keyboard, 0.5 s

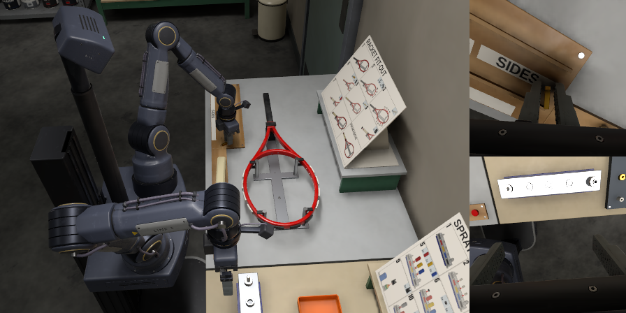R -43 885 513, 0 100 0, 5 0 -100, 110. L -60 1211 1269, 0 100 0, 45 1 -89, 16. Base. Camera 1231, -2 72 70, 100 3 0

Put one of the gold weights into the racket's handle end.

L> f1 x16
